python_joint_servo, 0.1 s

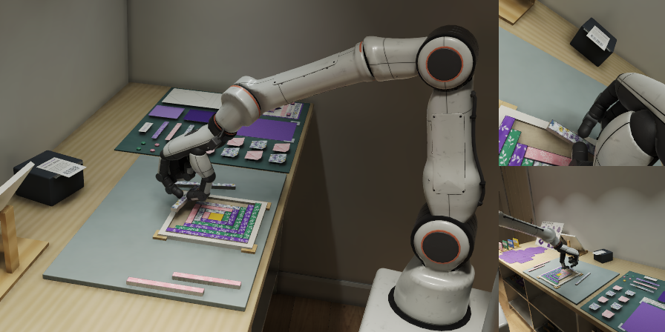R joints 3 3 115 -14 30 -1, 631 -22 45, -1 -2 -100, 99 -10 -1, 1, tips 24 49 155, 26 79 157, 9 64 89, -14 60 80, -31 60 72. Torso joints 321. Base. Camera 101 1226 782, 26 -86 -43, -95 -32 6
arm.servo_j([0.055, 0.050, 2.002, -0.242, 0.527, -0.009])
arm.gripper.move(0.001)
arm.move_thumb(0.024, 0.049, 0.155)
arm.move_index(0.026, 0.079, 0.157)
arm.move_middle(0.009, 0.064, 0.089)
arm.move_ring(-0.014, 0.060, 0.080)
arm.move_little(-0.031, 0.060, 0.072)
torso.move(0.321)
base.move(0.000, 0.000, 0.000)

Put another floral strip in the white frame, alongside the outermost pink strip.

arm.servo_j([0.071, 0.052, 2.016, 0.042, 0.516, -0.392])
arm.gripper.move(0.000)
arm.move_thumb(0.025, 0.056, 0.152)
arm.move_index(0.027, 0.073, 0.154)
arm.move_ring(-0.015, 0.061, 0.079)
arm.move_little(-0.030, 0.059, 0.073)
